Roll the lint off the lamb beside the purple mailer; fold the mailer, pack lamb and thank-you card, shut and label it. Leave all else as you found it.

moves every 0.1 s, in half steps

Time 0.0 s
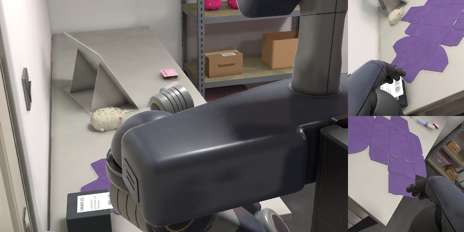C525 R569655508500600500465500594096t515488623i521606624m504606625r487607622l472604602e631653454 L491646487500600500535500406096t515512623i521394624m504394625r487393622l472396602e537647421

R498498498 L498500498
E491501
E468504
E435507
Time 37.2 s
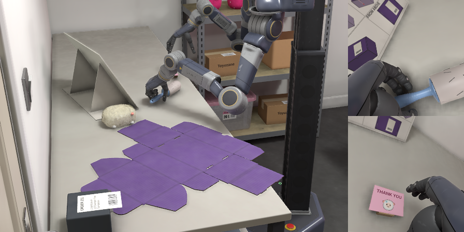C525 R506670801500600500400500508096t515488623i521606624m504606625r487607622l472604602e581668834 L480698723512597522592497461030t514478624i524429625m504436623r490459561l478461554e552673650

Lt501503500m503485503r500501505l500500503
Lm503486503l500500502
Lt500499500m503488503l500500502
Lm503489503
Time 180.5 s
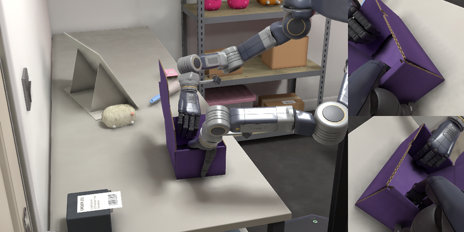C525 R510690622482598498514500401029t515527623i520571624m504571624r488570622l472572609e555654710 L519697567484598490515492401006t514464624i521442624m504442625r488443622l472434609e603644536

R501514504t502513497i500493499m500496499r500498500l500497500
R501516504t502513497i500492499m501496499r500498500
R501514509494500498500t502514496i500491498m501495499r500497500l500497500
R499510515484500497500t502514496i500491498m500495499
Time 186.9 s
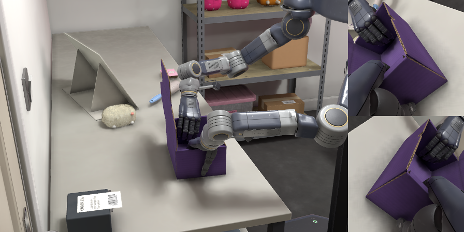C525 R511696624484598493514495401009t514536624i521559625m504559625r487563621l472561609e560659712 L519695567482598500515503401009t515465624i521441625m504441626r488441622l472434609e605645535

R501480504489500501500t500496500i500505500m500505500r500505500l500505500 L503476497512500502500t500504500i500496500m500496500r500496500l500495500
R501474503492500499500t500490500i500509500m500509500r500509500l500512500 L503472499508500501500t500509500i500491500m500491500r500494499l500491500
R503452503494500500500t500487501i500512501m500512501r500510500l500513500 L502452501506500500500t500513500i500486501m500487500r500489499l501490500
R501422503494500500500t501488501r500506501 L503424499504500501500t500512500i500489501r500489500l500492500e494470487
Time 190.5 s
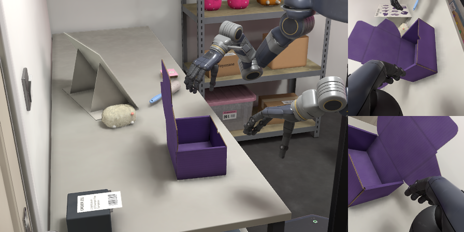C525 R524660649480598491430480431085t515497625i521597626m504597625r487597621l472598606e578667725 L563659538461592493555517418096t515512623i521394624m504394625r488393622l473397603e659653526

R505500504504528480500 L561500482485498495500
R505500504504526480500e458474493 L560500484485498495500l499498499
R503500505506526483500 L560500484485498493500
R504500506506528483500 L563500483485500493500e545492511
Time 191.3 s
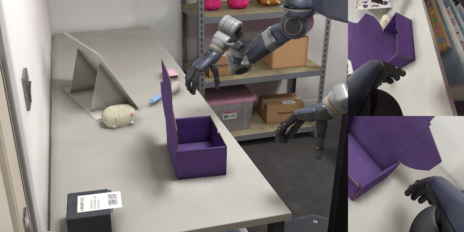C525 R525661651500600500410500456085t515497625i521597626m504597625r487598621l472598606e565659721 L583659532467591476557499418096t515512623i521394624m504394625r488393622l472395602e675652531

L499500502
hold
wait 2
B500497499
B501491498
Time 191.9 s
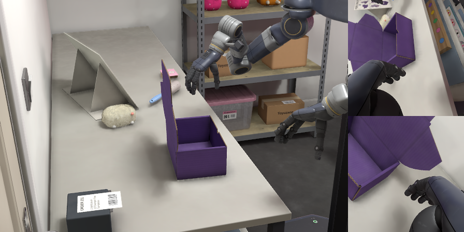C525 R525661651500600500410500456085t515497625i521597626m504597625r487598621l472598606e565659721 L583659532467591476557499418096t515512623i521394624m504394625r488393622l472395602e675652531

B502483496
B504475494
B504468493
B505462491
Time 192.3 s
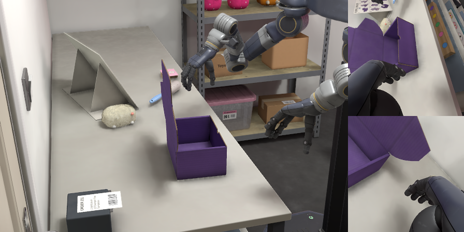C525 R521661662500600500410500457085t515497625i521597626m504597625r487598621l472598606e562659732 L576659543467591477556500417096t515512623i521394624m504394625r488393622l472395602e668652540

B506456489
B506450488
L501498502 B506445487
B507440486
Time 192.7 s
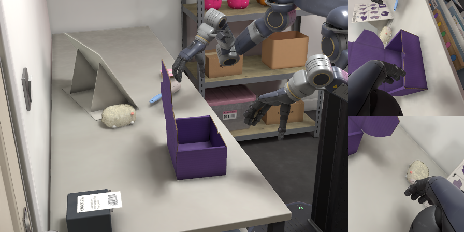C525 R513661687500600500408500461085t515497625i521597626m504597625r487598621l472598606e556659755 L563659565466591478553500415096t515512623i521394624m504394625r488393622l472395602e655652559

B508437485
B508434484
B508432484
B508431484
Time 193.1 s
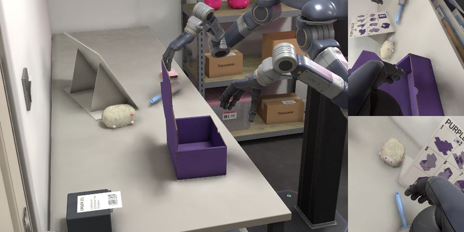C525 R502661720500600500406500465085t515497625i521597626m504597625r487598621l472598606e549659786 L547659596465591480549499413096t515512623i521394624m504394625r488393622l472395602e639652586

B509431484
B509431483
B508432484
B507435485
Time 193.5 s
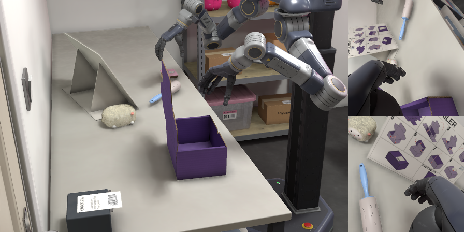C525 R493661756500600500405500470085t515497625i521597626m504597625r487598621l472598606e544659819 L532659630464591481544499410096t515512623i521394624m504394625r488393622l472395602e623652615

B507438485
B507442486
B507446487
B506452488
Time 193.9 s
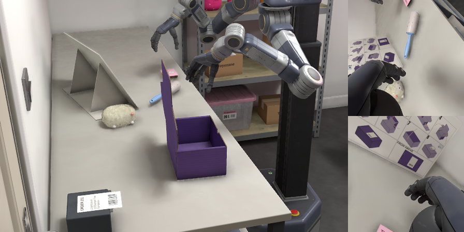C525 R488661784500600500404500474085t515497625i521597626m504597625r487598621l472598606e540659848 L522659656463591483541499409096t515512623i521394624m504394625r488393622l472395602e611652640

B505457490
B505464492
B504470493
B503478494
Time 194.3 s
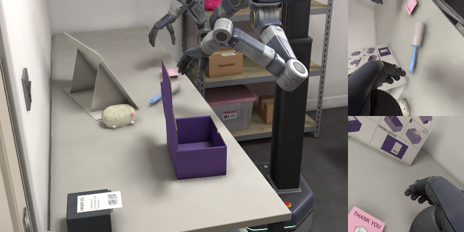C525 R485661805500600500403500477085t515497625i521597626m504597625r487598621l472598606e539659866 L515659677463591484538499408096t515512623i521394624m504394625r488393622l472395602e604652656

B502485496
B501493498
hold
hold
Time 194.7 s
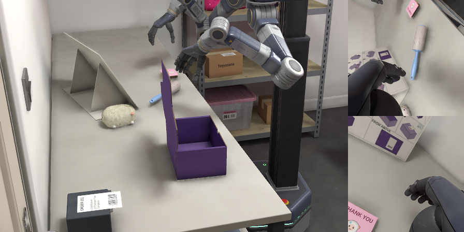C525 R484661812500600500403500478085t515497625i521597626m504597625r487598621l472598606e539659870 L512659683462591484537499407096t515512623i521394624m504394625r488393622l472395602e602652660

hold
hold
hold
hold
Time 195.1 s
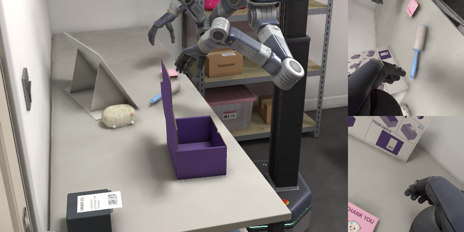C525 R484661811500600500403500478085t515497625i521597626m504597625r487598621l472598606e539659870 L513659682462591484537499407096t515512623i521394624m504394625r488393622l472395602e602652660

hold
hold
hold
hold
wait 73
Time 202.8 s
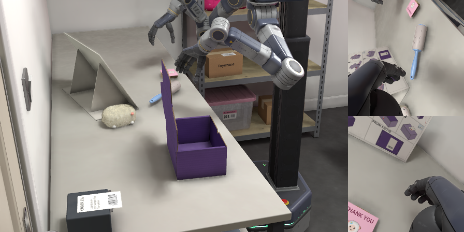C525 R484661811500600500403500478085t515497625i521597626m504597625r487598621l472598606e539659870 L513659682462591484537499407096t515512623i521394624m504394625r488393622l472395602e602652660

L459504486500504500500
L414510471500506500500
L398514467500506500500e418472477
L398516471e421472483
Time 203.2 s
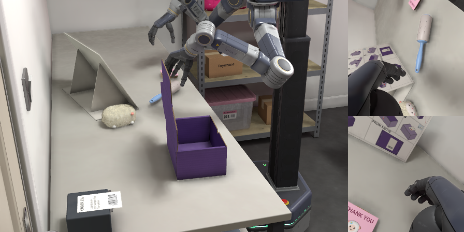C525 R484661811500600500403500478085t515497625i521597626m504597625r487598621l472598606e539659870 L500661678462592486534500406096t515512623i521394624m504394625r488393622l472395602e590649656

L400520477500496502500e422480493
L401526483500490502500e424486501
L401528487498488502500e423486507
L399528489498488502500e421484511
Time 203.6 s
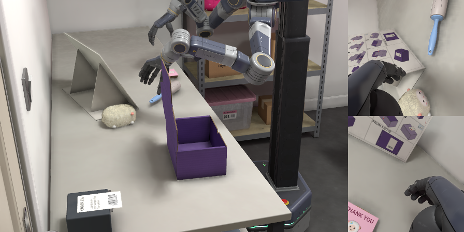C525 R484661811500600500403500478085t515497625i521597626m504597625r487598621l472598606e539659870 L478666673463592485538500407096t515512623i521394624m504394625r488393622l472395602e573645656

L396526491500490502500e416480517
L396522493500494502500
L396516493498496502500
L404512496
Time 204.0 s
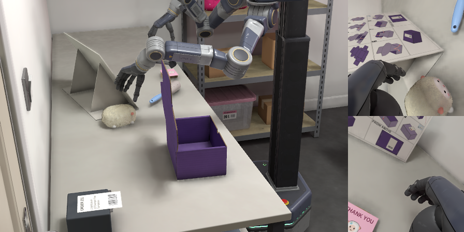C525 R484661811500600500403500478085t515497625i521597626m504597625r487598621l472598606e539659870 L454672671464592483543500410096t515512623i521394624m504394625r488393622l472395602e553640662

L442506499
L482500500
hold
L504496500
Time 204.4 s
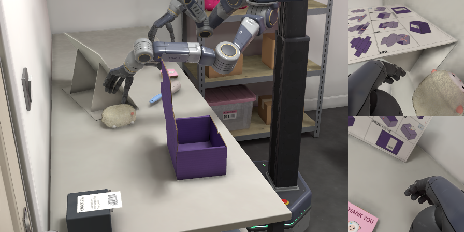C525 R484661811500600500403500478085t515497625i521597626m504597625r487598621l472598606e539659870 L444673671464591482544500410096t515512623i521394624m504394625r488393622l472395602e546637665

hold
hold
L500498502
L498498502
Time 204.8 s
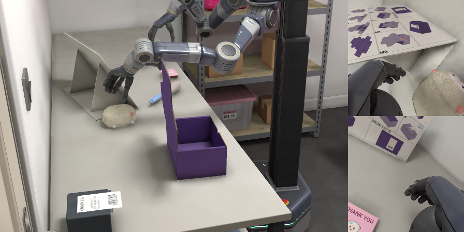C525 R484661811500600500403500478085t515497625i521597626m504597625r487598621l472598606e539659870 L444673671464591482544500410096t515512623i521394624m504394625r488393622l472395602e546637665

hold
hold
hold
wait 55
L502528502
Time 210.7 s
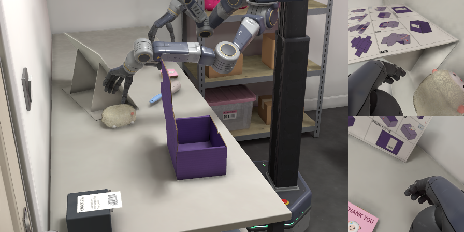C525 R484661811500600500403500478085t515497625i521597626m504597625r487598621l472598606e539659870 L443673671464591482544500410096t515512623i521394624m504394625r488393622l472395602e545637665

L502558502500498500500
L502566502e501524510
L502558502
L504552502
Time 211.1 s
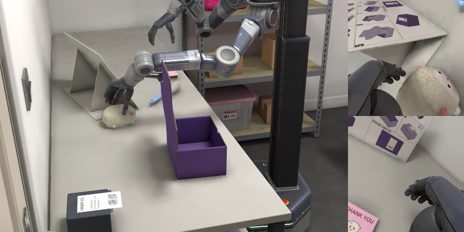C525 R484661811500600500403500478085t515497625i521597626m504597625r487598621l472598606e539659870 L443687671464591482545500411096t515512623i521394624m504394625r488393622l472395602e546642667

L504546502
L502528502
hold
hold
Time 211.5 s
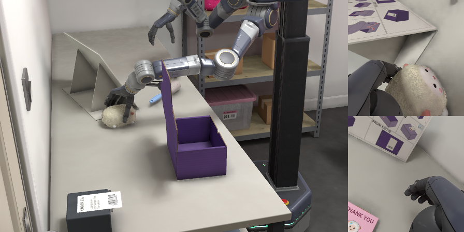C525 R484661811500600500403500478085t515497625i521597626m504597625r487598621l472598606e539659870 L443693671464591482545500411096t515512623i521394624m504394625r488393622l472395602e546645669

hold
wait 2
L504496498
hold
hold
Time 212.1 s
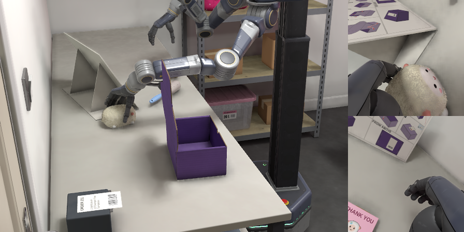C525 R484661811500600500403500478085t515497625i521597626m504597625r487598621l472598606e539659870 L443693671464591482545500411096t515512623i521394624m504394625r488393622l472395602e546645669

hold
Lt500494501i500505501m500503500r500502500l500502501
Lt500484501i500515501m500512500r500511500l501508504
Lt500483501i500516501m500513500r500512500l501508504
Lt500486500i500513500m500513500r500511499
Lt500485500i500513500m500512500r500511500l500505503
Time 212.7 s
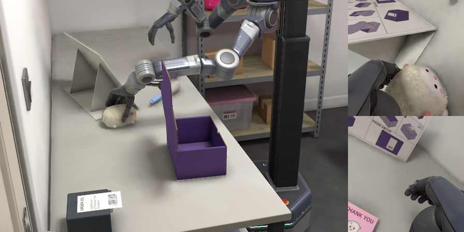C525 R484661811500600500403500478085t515497625i521597626m504597625r487598621l472598606e539659870 L443693671464591482545500411077t515498624i521407625m504406625r488405622l473403606e546645669

Lt500499500i500513500m500512500r500512500l500506503
Li500507500m500512500r500512500l500508503
Lt500493500i500502500m500499500r500507500l500509502
Lt500485500i500502500m500498500
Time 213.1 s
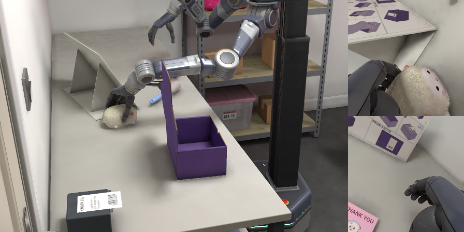C525 R484661811500600500403500478085t515497625i521597626m504597625r487598621l472598606e539659870 L443693671464591482545500411069t516500624i521415625m504416625r488415622l473410609e546645669

Lt500479500i500505501m500498500
Lt500481500i500507501m500502500
Lt500484499i500508500m500503500r500503500l500501500
Lt499486499r500504500
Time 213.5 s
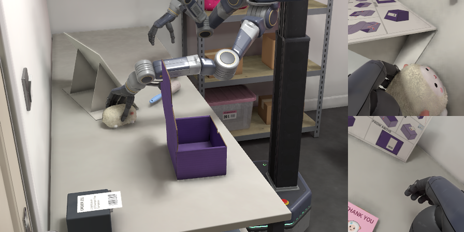C525 R484661811500600500403500478085t515497625i521597626m504597625r487598621l472598606e539659870 L443693671464591482545500411058t516488624i521416626m504414625r487415622l472416610e546645669

Li500508500m500503500r500505500l500502500
Lt500487499i500508500m500504500r500506500l500503500
Lt500487499
Lm500504499r500506500
Lt500487498i500508499m500504499l500502500
Lr500505499
Lt500487498r500505499
Li500507500m500504500r500506499l500502500
Lt499490499m500503500
Lt499491499i500506500
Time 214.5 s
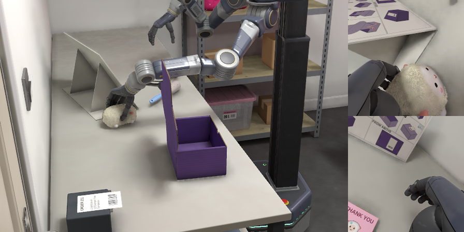C525 R484661811500600500403500478085t515497625i521597626m504597625r487598621l472598606e539659870 L443693671464591482545500411049t516483624i521420626m504419625r487420622l472422610e546645669

Lt499493499i500504499
Lt499494500m500501500
Lt499495500i500503500
hold
Lt500489499i500505500
L502494502t500484498i500508499m500503500
L502472502t500483498i500509499
L504444500
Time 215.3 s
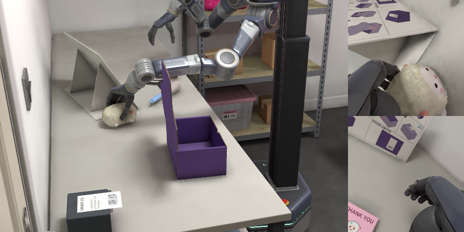C525 R484661811500600500403500478085t515497625i521597626m504597625r487598621l472598606e539659870 L443691671464591482545500411049t516484624i521421625m504419625r487421622l472422610e546644669

L508428499t500489499i500506500l500501500
L514426497t499492499i500505500r501505500e506468478
L532436499t499494499i500504500m500501500
L552448500t499495500i500503500
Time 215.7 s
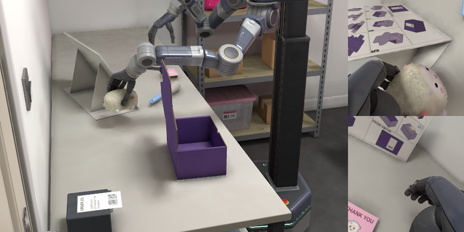C525 R484661811500600500403500478085t515497625i521597626m504597625r487598621l472598606e539659870 L445677670464591481545500411049t516484624i521420626m504420625r487421622l472423610e549639664

L576464504t499495500
L592474508500502500500t499494500
L595478510500506500500t500491499e576518476
L595476512502508500500t500486498i500506499m500502499e574514482
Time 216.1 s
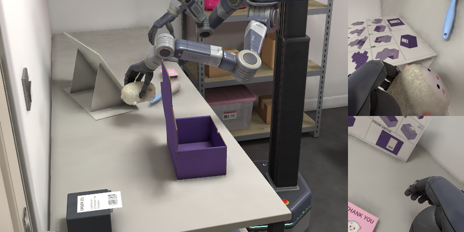C525 R484661811500600500403500478085t515497625i521597626m504597625r487598621l472598606e539659870 L465669672463591482543500410054t516488625i521420626m504419625r488422622l472423610e566643657

L597474512502510498500t500482497i500509499m500503499e569514488
L597472512500512498500t500482498e565512492
L595472514500514498500t500486499i500507500e563510495
L595472514500514500500t499491499i500504499m500501500e562510499
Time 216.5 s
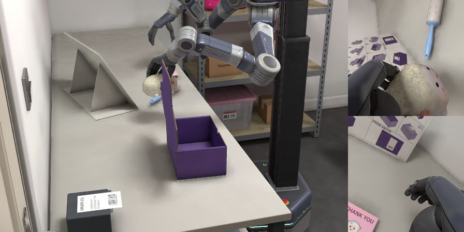C525 R484661811500600500403500478085t515497625i521597626m504597625r487598621l472598606e539659870 L486663674462591485535499406047t516483624i521422625m504420625r488422622l472423610e581646656

L595476516502512500500t499494499l500501500e564512503
L597478520502510498500t499495499i500503499e564514507
L597480520500510498500t499495500i500503500m500501500e561516513
L591484520500510500500e557514517
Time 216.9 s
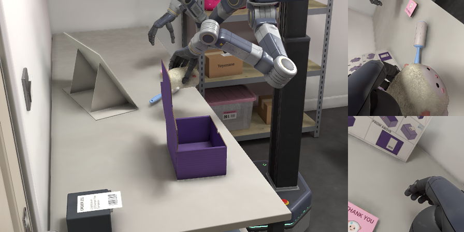C525 R484661811500600500403500478085t515497625i521597626m504597625r487598621l472598606e539659870 L507659678461591488528500404052t516487624i521420625m504420625r488422622l472424610e596650658

L555490513e535508511
L518496506t500487499i500506500m500502500e508502503
Lt500482498i500509500m500503500e496496498
Lt500481497i500509499m500504499
